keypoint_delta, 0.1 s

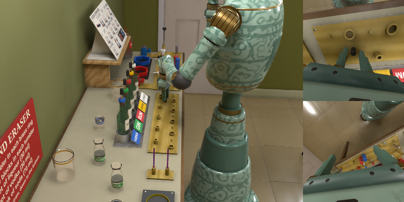R 374 719 2165, 1 100 -1, -41 0 -91, 110. L 85 984 1759, 0 100 0, -41 0 -91, 33. Base. Camera 1011, 0 50 87, 100 -1 0

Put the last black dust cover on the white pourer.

R500500500 L500502499500501500500501500 B500500500
